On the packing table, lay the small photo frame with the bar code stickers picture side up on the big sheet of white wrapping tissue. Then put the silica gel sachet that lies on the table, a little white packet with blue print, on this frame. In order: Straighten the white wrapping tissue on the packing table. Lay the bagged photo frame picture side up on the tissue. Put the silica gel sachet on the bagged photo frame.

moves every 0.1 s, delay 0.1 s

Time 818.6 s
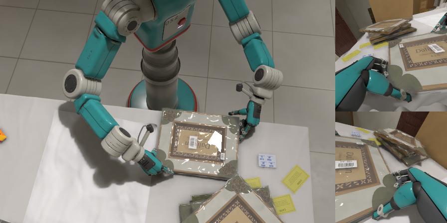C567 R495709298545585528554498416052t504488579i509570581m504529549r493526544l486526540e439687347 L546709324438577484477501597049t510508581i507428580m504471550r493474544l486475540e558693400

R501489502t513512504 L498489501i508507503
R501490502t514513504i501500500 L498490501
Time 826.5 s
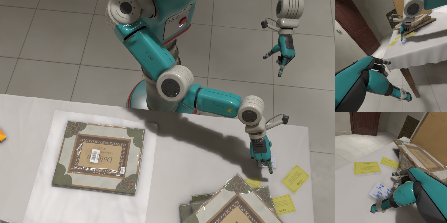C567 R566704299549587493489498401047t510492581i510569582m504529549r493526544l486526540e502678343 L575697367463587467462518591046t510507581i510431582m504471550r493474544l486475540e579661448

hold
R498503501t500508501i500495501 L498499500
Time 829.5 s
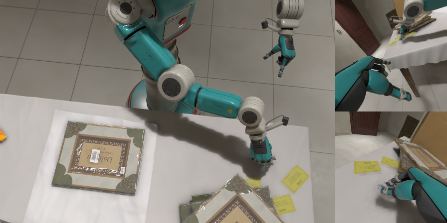C567 R567704299550587493489499401000t510523584i511536583m504529549r493526544l486526540e502678344 L575697367462587467462518591046t510507581i510431582m504471550r493474544l486475540e579661447

Rt501516495i502487496m500500499r500500499l501500499
Rt502521492i503481492m500500498r500500498
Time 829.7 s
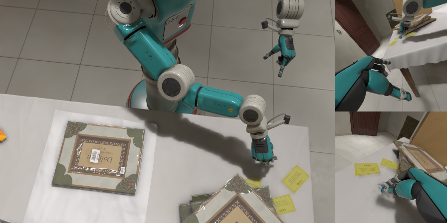C567 R567703299550587493489499401000t510525583i511537584m504529549r493526544l486526539e502677343 L575697367462587467462518591046t510507581i510431582m504471550r493474544l486475540e579661447

Rt502521492i503480491l501500498
Rm500500498r500500498
Rm500500498r500500498l500500498
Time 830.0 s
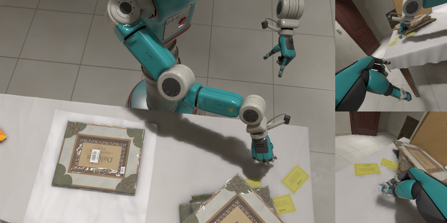C567 R567703299550587493489499401000t510526583i511537584m504529547r493526542l486526538e502677343 L575697367462587467462518591046t510507581i510431582m504471550r493474544l486475540e579661447

R497498501m500500498
R496498501m500500498r500500498l500500498
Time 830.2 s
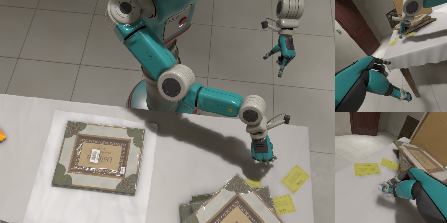C567 R567703299550587493489499401000t510526583i511537584m504529546r493526541l486526537e502677343 L575697367462587467462518591046t510507581i510431582m504471550r493474544l486475540e579661447

R496499500m500500498
Rm500500498r500500498
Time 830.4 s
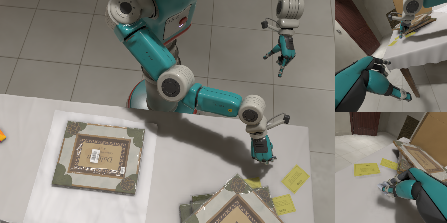C567 R566702299549587493489498401000t510526583i511537584m504529545r494526540l486526536e502677343 L575697367462587467462518591046t510507581i510431582m504471550r493474544l486475540e579661447

Rm500500498l500500499
Rm500500498r500500498l500500499
Rr500501499
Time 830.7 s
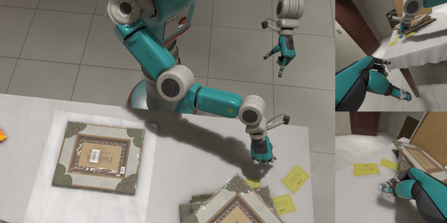C567 R566703299550587493489499401000t510526583i511537584m504529543r494526539l486526535e502677343 L575697367462587467462518591046t510507581i510431582m504471550r493474544l486475540e579661447

R493498502m500501499l500501499
R484497504m500501499
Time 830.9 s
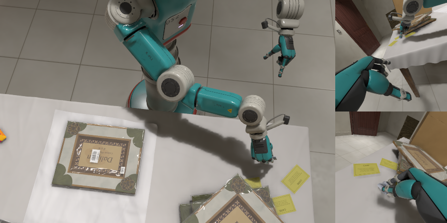C567 R566703299549587493489498401000t510526583i511537584m504529542r494527538l486526535e502677343 L575697367462587467462518591046t510507581i510431582m504471550r493474544l486475540e579661447

R474496506r500501499
R464495508
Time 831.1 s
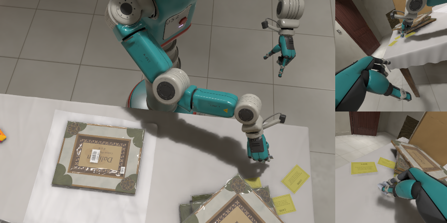C567 R563702300549587493489498401000t510526583i511537584m504530542r494527538l486527534e499679342 L575697367462587467462518591046t510507581i510431582m504471550r493474544l486475540e579661447

R457494510500499500500e459517489
R451493511r500501500e454513490
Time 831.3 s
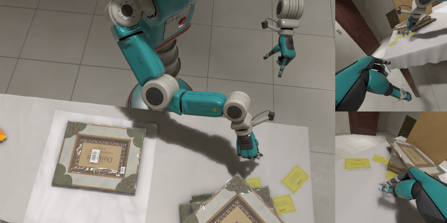C567 R555701301550587493489498401000t510526583i511537584m504530541r494528537l486527534e492684340 L575697367462587467462518591046t510507581i510431582m504471550r493474544l486475540e579661447

R448492510500498500500
R446493509
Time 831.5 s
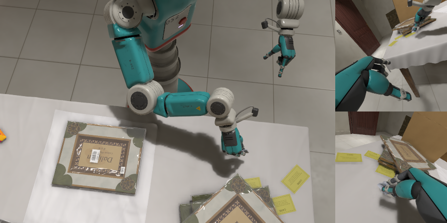C567 R544700303550587494490498401000t510526583i511537584m504530541r494528537l486527534e482687338 L575697367462587467462518591046t510507581i510431582m504471550r493474544l486475540e579661447

R446494508
R446494507500499499500
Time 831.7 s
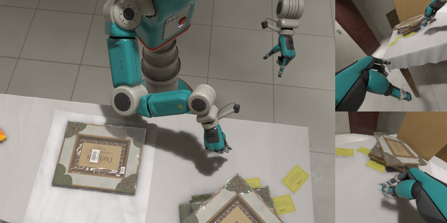C567 R533698305550587494491498400000t510526583i511537584m504530541r494528537l486527534e471688337 L575697367462587467462518591046t510507581i510431582m504471550r493474544l486475540e579661447

R446495505
R445496504500499500500
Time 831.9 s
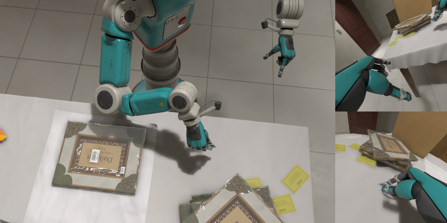C567 R522697306550586494492498400000t510526583i511537584m504530541r494528537l486527534e460688338 L575697367462587467462518591046t510507581i510431582m504471550r493474544l486475540e579661447

R449497502e445474509
R456498500500499500500e452468510
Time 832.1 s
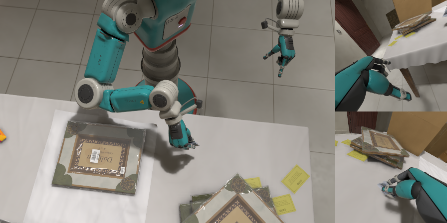C567 R511697307550586495492498400000t510526583i511537584m504530541r494528537l486527534e448686340 L575697367462587467462518591046t510507581i510431582m504471550r493474544l486475540e579661447

R461499498e459461511
R467499499500499500500e469462511
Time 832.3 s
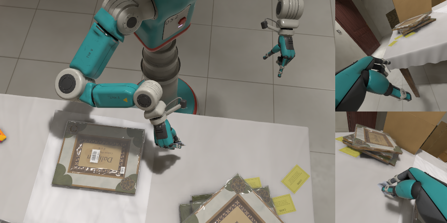C567 R502696307550586495493498400000t510526583i511537584m504530541r494528537l486527534e437679342 L575697367463587468462518591046t510507581i510431582m504471550r493474544l486475540e579661447

R472499500e480488516
R473500499500499501500e486513522
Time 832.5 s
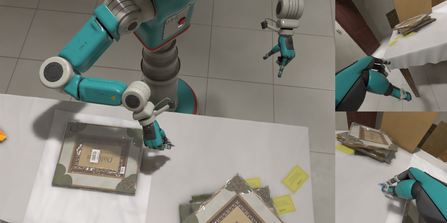C567 R496696307550586495494498400000t510526583i511537584m504530541r494528537l486527534e430670344 L575697367463587468462518591046t510507581i510431582m504471550r493474544l486475540e579661447

R470500498e489519525
R468500498
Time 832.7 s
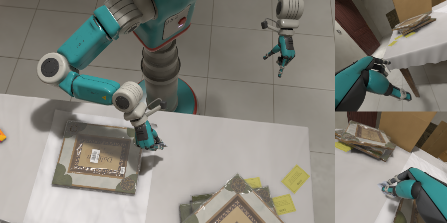C567 R491696306550586496495499400000t510526583i511537584m504530541r494528537l486527534e427673349 L575697367463587468462517591046t510507581i510431582m504471550r493474544l486475540e579661447

R460500497500500500500
R451500497500499500500
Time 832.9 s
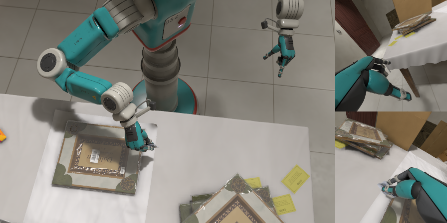C567 R484696306550587496495499400000t510526583i511537584m504530541r494528537l486527534e425676355 L575697367463587467462518591046t510507581i510431582m504471550r493474544l486475540e579661447

R446500496
R446501496
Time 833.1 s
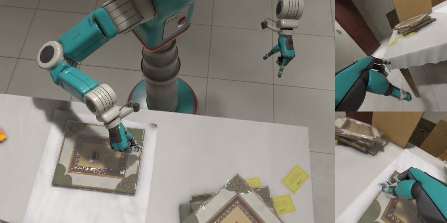C567 R474697305550586497495499400000t510526583i511537584m504530541r494528537l486527534e423679362 L575697367463587468462518591046t510507581i510431582m504471550r493474544l486475540e579661447

R449505497
R454510497
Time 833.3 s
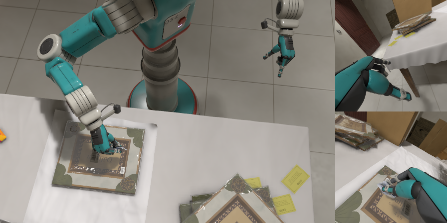C567 R462697304550586497495499400000t510526583i511537584m504530541r494528537l486527534e421681368 L575697367463587468462518591046t510507581i510431582m504471550r493474544l486475540e579661447

R466515498
R478518499
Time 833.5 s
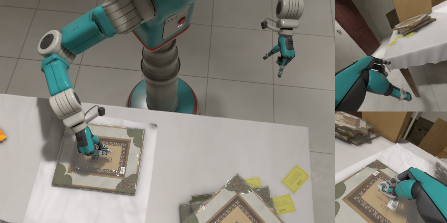C567 R453700303550586497495499400000t510526583i511537584m504530541r494528537l486527534e421681372 L575697367463587468462518591046t510507581i510431582m504471550r493474544l486475540e579661447

R489517500
R495511501
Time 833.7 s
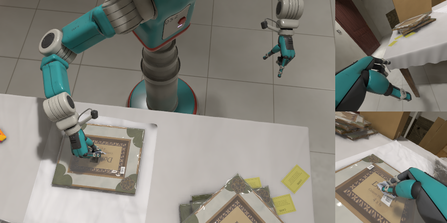C567 R450704303550586497496499400000t510526583i511537584m504530541r494528537l486527534e421682374 L575697367463587468462517591046t510507581i510431582m504471550r493474544l486475540e579661447

R499505501
hold
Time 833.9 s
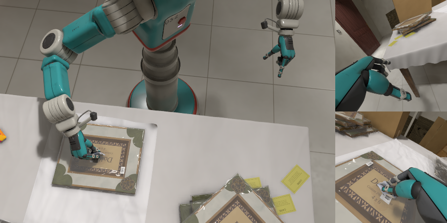C567 R449706303550586497496499400000t510526583i511537584m504530541r494528537l486527534e421683374 L575697366463587468462517591046t510507581i510431582m504471550r493474544l486475540e579661447

R500500501
hold
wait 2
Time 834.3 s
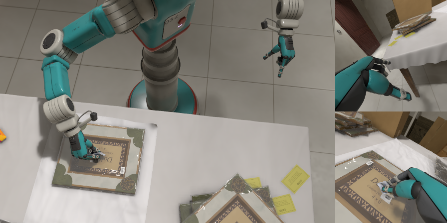C567 R449706303550587497496499400000t510526583i511537584m504530541r494528537l486527534e421683374 L575697367463587468462518591046t510507581i510431582m504471550r493474544l486475540e579661447

hold
R501499500
R502499500
hold
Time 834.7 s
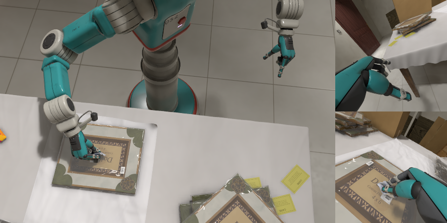C567 R449706303550587497496499400000t510526583i511537584m504530541r494528537l486527534e421683374 L575697367463587468462518591046t510507581i510431582m504471550r493474544l486475540e579661447

R500500501
hold
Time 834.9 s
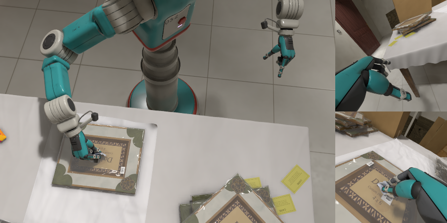C567 R450706303550587497496499400000t510526583i511537584m504530541r494528537l486527534e421683374 L575697367463587468462517591046t510507581i510431582m504471550r493474544l486475540e579661447

hold
hold
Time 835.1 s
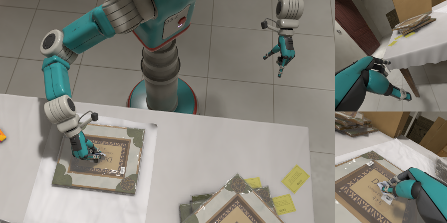C567 R450706303550587497496499400000t510526583i511537584m504530541r494528537l486527534e421683374 L575697367463587468462518591046t510507581i510431582m504471550r493474544l486475540e579661447

hold
Rt501516495i502484494m500500501
R500499501t500497500i500503500m500499503r500499502l500500502
Rt500474500i499524500m500498506r500498505l501498503
Rt500467498i499531498m500500505r500498505l500499503
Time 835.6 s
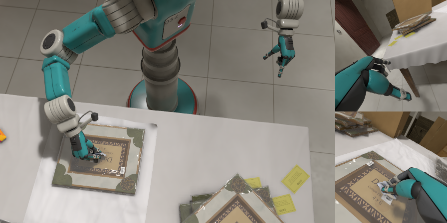C567 R450706303550587497496499400000t510524584i511538584m504529543r494528538l486527535e421683374 L575697367463587468462518591046t510507581i510431582m504471550r493474544l486475540e579661447

R499499501t500470497i499530497m500500504
Rt500480495i500515497m500500503r500500502l500500501
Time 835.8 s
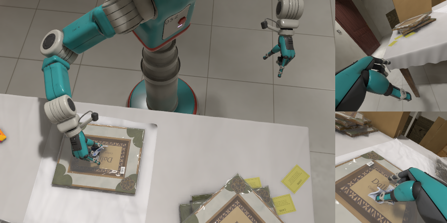C567 R450706303550587497496499400033t510502584i510560584m504529547r494526542l486526537e421683374 L575697367463587468462518591046t510507581i510431582m504471550r493474544l486475540e579661447

Rt500493498l500500502
Rt500499500m500500501
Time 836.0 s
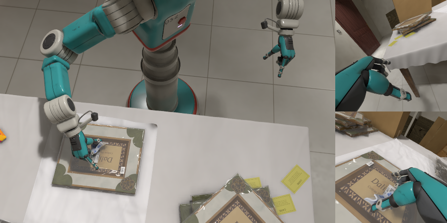C567 R450706303550587497496499400048t510491581i510569582m504529549r494526543l486526537e421683374 L575697367463587468462518591046t510507581i510431582m504471550r493474544l486475540e579661447

R500499501
R500498501
R500496501
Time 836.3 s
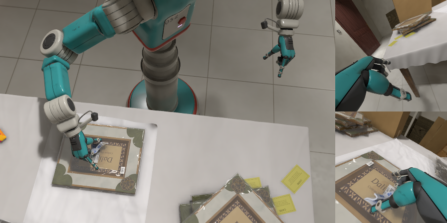C567 R450706303550587497496499400048t510491581i510569582m504529549r494527543l486526539e421683374 L575697367463587468462518591046t510507581i510431582m504471550r493474544l486475540e579661447

R500495501
R499492501
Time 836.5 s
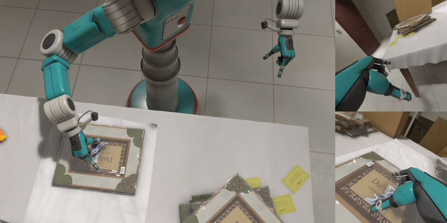C567 R450705303550587497496499400047t510492581i510569582m504529549r494527543l486526539e421683374 L575697367463587468462518591046t510507581i510431582m504471550r493474544l486475540e579661447

R498488501
R494483502
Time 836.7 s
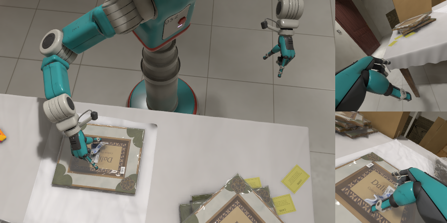C567 R450704303550587497495499400047t510492581i510569582m504529549r494527543l486526539e421683374 L575697367463587468462518591046t510507581i510431582m504471550r493474544l486475540e579661447

R488477503
R478472505
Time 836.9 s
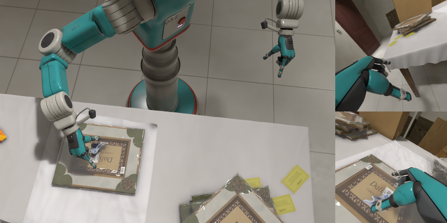C567 R449701303550587497496499400047t510492581i510569582m504529549r494527543l486526539e421682374 L575697367463587468462517591046t510507581i510431582m504471550r493474544l486475540e579661447

R468470508
R464472509
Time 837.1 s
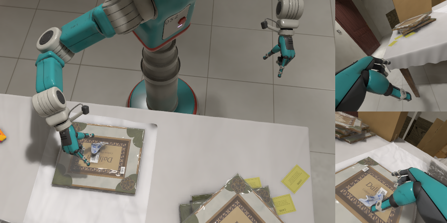C567 R445695304550587497496499400047t510492581i510569582m504529549r494527543l486526539e420680374 L575697367463587468462517591046t510507581i510431582m504471550r493474544l486475540e579661447

R465477508
R471483506
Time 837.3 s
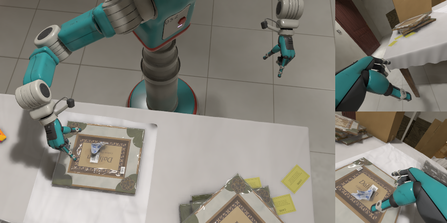C567 R437689306550587497496499400047t510492581i510569582m504529549r494527543l486526539e419678375 L575697367463587468462518591046t510507581i510431582m504471550r493474544l486475540e579661447

R478488505
R486492504
